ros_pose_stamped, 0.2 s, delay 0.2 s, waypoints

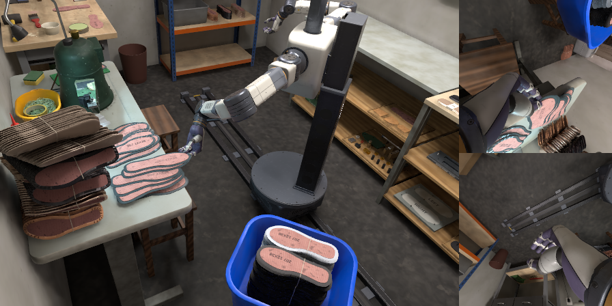R 460 -564 885, 92 -23 -31, -30 8 -95, 21, tips 15 29 125, 21 65 125, 4 65 125, -12 65 122, -28 67 109. L 323 617 757, 3 100 8, 20 -8 98, 0, tips 15 -40 124, 21 -53 126, 4 -52 125, -13 -47 121, -28 -49 109. Base. Camera -268 1544 1706, 30 -70 -65, -89 -44 6
right_pose: {position: {x: 0.4596, y: -0.5640, z: 0.8845}, orientation: {x: -0.497, y: 0.638, z: -0.464, w: 0.362}}
right_gripper: {position: 0.0210}
right_thumb: {thumb_x: 0.0149, thumb_y: 0.0289, thumb_z: 0.1246}
right_index: {index_x: 0.0208, index_y: 0.0650, index_z: 0.1252}
right_middle: {middle_x: 0.0039, middle_y: 0.0647, middle_z: 0.1253}
right_ring: {ring_x: -0.0121, ring_y: 0.0648, ring_z: 0.1217}
right_little: {little_x: -0.0276, little_y: 0.0673, little_z: 0.1094}
left_pose: {position: {x: 0.3230, y: 0.6169, z: 0.7571}, orientation: {x: -0.077, y: -0.675, z: -0.731, w: 0.063}}
left_gripper: {position: 0.0000}
left_thumb: {thumb_x: 0.0155, thumb_y: -0.0401, thumb_z: 0.1239}
left_index: {index_x: 0.0210, index_y: -0.0526, index_z: 0.1256}
left_middle: {middle_x: 0.0035, middle_y: -0.0521, middle_z: 0.1252}
left_ring: {ring_x: -0.0128, ring_y: -0.0470, ring_z: 0.1214}
left_little: {little_x: -0.0279, little_y: -0.0494, little_z: 0.1090}
base: {forward: 0.0000, left: 0.0000, turn_left: 0.000}

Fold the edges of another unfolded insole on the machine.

right_pose: {position: {x: 0.4605, y: -0.5640, z: 0.8842}, orientation: {x: -0.497, y: 0.640, z: -0.463, w: 0.360}}
right_gripper: {position: 0.0212}
right_thumb: {thumb_x: 0.0149, thumb_y: 0.0287, thumb_z: 0.1247}
right_index: {index_x: 0.0208, index_y: 0.0654, index_z: 0.1253}
right_middle: {middle_x: 0.0040, middle_y: 0.0646, middle_z: 0.1253}
right_ring: {ring_x: -0.0120, ring_y: 0.0640, ring_z: 0.1222}
right_little: {little_x: -0.0277, little_y: 0.0675, little_z: 0.1088}
left_pose: {position: {x: 0.3359, y: 0.6028, z: 0.7563}, orientation: {x: -0.063, y: -0.677, z: -0.729, w: 0.079}}
left_thumb: {thumb_x: 0.0161, thumb_y: -0.0487, thumb_z: 0.1208}
left_index: {index_x: 0.0209, index_y: -0.0468, index_z: 0.1231}
left_middle: {middle_x: 0.0038, middle_y: -0.0495, middle_z: 0.1241}
left_ring: {ring_x: -0.0128, ring_y: -0.0469, ring_z: 0.1214}
left_little: {little_x: -0.0278, little_y: -0.0494, little_z: 0.1090}
base: {forward: 0.0001, left: -0.0001, turn_left: 0.000}
